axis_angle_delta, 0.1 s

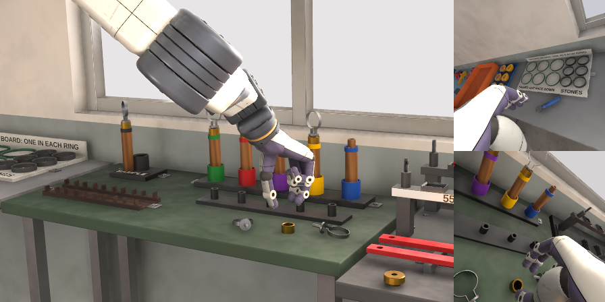R 213 -641 860, -1 0 -100, 39 -92 0, 34, tips 15 22 124, 24 71 125, 6 71 125, -10 40 66, -21 40 59. L 609 -4 1147, 0 0 -100, -100 0 0, 96, tips 15 12 123, 21 -106 124, 4 -106 125, -13 -107 122, -28 -104 102. Base. Camera -955 -277 1220, 95 -21 -22, -23 -97 -3

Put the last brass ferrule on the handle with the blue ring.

right position: -0.9 -0.3 -2.4; rotation: 0.00 0.00 1.00 2.0; gripper: 3.4; thumb: 0.0 0.0 0.0; index: 0.0 0.0 0.0; middle: 0.0 0.0 0.0; ring: 0.0 0.0 0.0; little: 0.0 0.0 -0.1
left position: 0.0 0.0 0.0
base: 0.0 0.0 0.0
